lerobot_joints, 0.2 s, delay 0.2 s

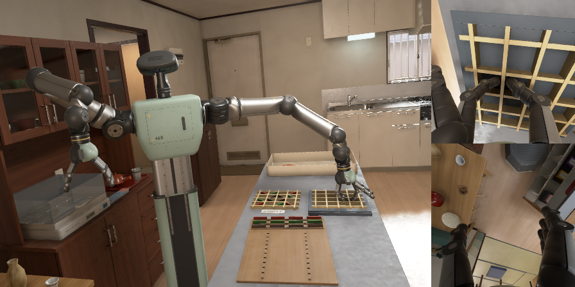R joints -23 134 30 120 -67 34 57, 444 -326 357, 0 0 -100, 0 100 0, 126, tips 0 -75 145, 23 74 147, 0 74 147, -23 74 147. L joints 69 91 -104 68 -53 8 133, 299 766 39, 3 11 -99, -48 -87 -11, 11, tips 0 15 145, 23 -101 130, 0 -13 147, -23 -102 129. Torso joints 831. Base. Camera 1659 -128 687, -96 20 -20, 23 97 -11
{"right_j1.pos": -22.9, "right_j2.pos": 133.8, "right_j3.pos": 30.2, "right_j4.pos": 119.8, "right_j5.pos": -67.4, "right_j6.pos": 33.5, "right_j7.pos": 57.1, "right_grip.pos": 100, "right_thumb_x.pos": 0.0, "right_thumb_y.pos": -75.3, "right_thumb_z.pos": 145.1, "right_index_x.pos": 23.0, "right_index_y.pos": 73.6, "right_index_z.pos": 146.7, "right_middle_x.pos": 0.0, "right_middle_y.pos": 73.6, "right_middle_z.pos": 146.7, "right_ring_x.pos": -23.0, "right_ring_y.pos": 73.6, "right_ring_z.pos": 146.7, "left_j1.pos": 69.0, "left_j2.pos": 91.1, "left_j3.pos": -104.3, "left_j4.pos": 68.1, "left_j5.pos": -52.8, "left_j6.pos": 7.6, "left_j7.pos": 132.7, "left_grip.pos": 9, "left_thumb_x.pos": 0.0, "left_thumb_y.pos": 15.2, "left_thumb_z.pos": 145.0, "left_index_x.pos": 23.0, "left_index_y.pos": -101.3, "left_index_z.pos": 130.3, "left_middle_x.pos": 0.0, "left_middle_y.pos": -13.3, "left_middle_z.pos": 146.6, "left_ring_x.pos": -23.0, "left_ring_y.pos": -102.4, "left_ring_z.pos": 129.0, "t1.pos": 830.9, "forward.pos": 0.0, "left.pos": 0.0, "turn_left.pos": 0.0}

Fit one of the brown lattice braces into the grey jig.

{"right_j1.pos": -22.9, "right_j2.pos": 133.8, "right_j3.pos": 30.2, "right_j4.pos": 119.8, "right_j5.pos": -67.5, "right_j6.pos": 33.5, "right_j7.pos": 57.1, "right_grip.pos": 100, "right_thumb_x.pos": 0.0, "right_thumb_y.pos": -75.3, "right_thumb_z.pos": 145.1, "right_index_x.pos": 23.0, "right_index_y.pos": 73.6, "right_index_z.pos": 146.8, "right_middle_x.pos": 0.0, "right_middle_y.pos": 73.6, "right_middle_z.pos": 146.8, "right_ring_x.pos": -23.0, "right_ring_y.pos": 73.6, "right_ring_z.pos": 146.8, "left_j1.pos": 70.1, "left_j2.pos": 92.5, "left_j3.pos": -102.4, "left_j4.pos": 69.6, "left_j5.pos": -55.5, "left_j6.pos": 6.4, "left_j7.pos": 131.8, "left_grip.pos": 9, "left_thumb_x.pos": 0.0, "left_thumb_y.pos": 14.8, "left_thumb_z.pos": 144.7, "left_index_x.pos": 23.0, "left_index_y.pos": -103.0, "left_index_z.pos": 128.6, "left_middle_x.pos": 0.0, "left_middle_y.pos": -13.7, "left_middle_z.pos": 146.7, "left_ring_x.pos": -23.0, "left_ring_y.pos": -102.4, "left_ring_z.pos": 129.1, "t1.pos": 830.9, "forward.pos": 0.0, "left.pos": 0.0, "turn_left.pos": 0.0}
